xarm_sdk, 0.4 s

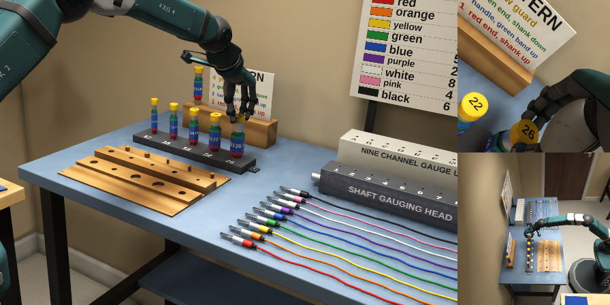R 767 -89 125, 1 -2 -100, 99 -12 2, 24, tips 16 27 124, 24 66 125, 7 66 125. Base. Camera -227 -685 505, 79 49 -38, 55 -84 5
arm.set_servo_cartesian([766.7, -89.5, 125.3, 179.0, 1.1, 83.1])
arm.set_gripper_position(216)
arm.move_thumb(15.7, 26.6, 123.8)
arm.move_index(23.6, 66.2, 125.0)
arm.move_middle(6.9, 65.7, 124.6)
base.move(0.0, 0.0, 0.0)

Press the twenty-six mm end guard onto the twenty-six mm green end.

arm.set_servo_cartesian([765.5, -89.0, 111.0, 179.3, 1.1, 83.1])
arm.set_gripper_position(80)
arm.move_thumb(17.7, 47.6, 117.8)
arm.move_index(22.1, 56.1, 122.1)
arm.move_middle(6.4, 56.8, 121.1)
